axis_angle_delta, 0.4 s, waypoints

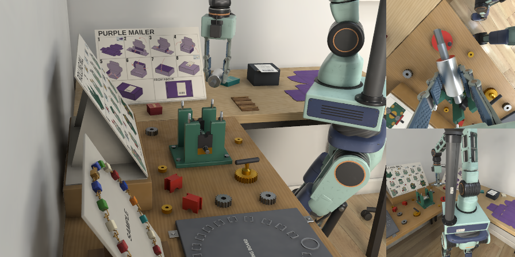R 375 187 219, 0 -1 -100, -98 -19 0, 38. Base. Camera -116 1446 633, 37 -83 -41, -91 -42 3

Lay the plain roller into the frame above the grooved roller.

position: -0.9 9.9 0.1; rotation: 0.03 -0.02 1.00 15.4; gripper: 0.0
base: 0.0 0.0 0.0
